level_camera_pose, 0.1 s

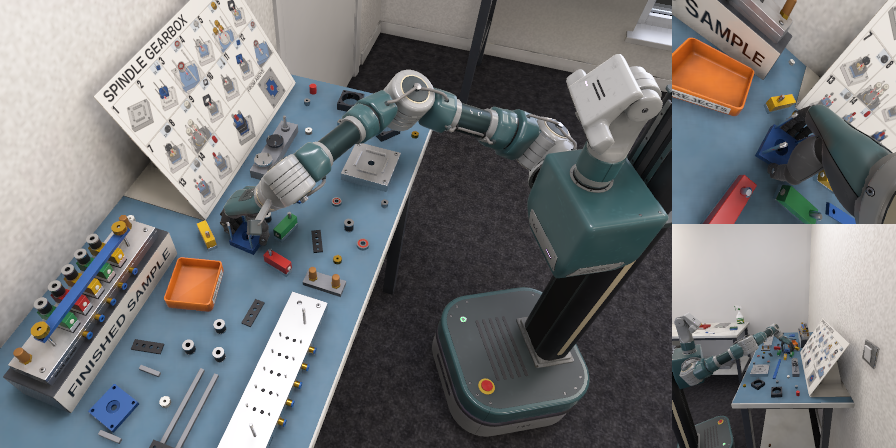R -181 897 666, 1 100 -1, -92 1 40, 53, tips 16 13 124, 21 81 125, 4 80 125, -13 80 121, -27 76 109. Base. Camera 915, 0 79 61, 100 0 0
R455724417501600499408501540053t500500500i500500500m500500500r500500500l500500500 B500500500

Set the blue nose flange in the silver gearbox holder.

R455717417501600499408501540038t500522496i500488499m500492499r500497500
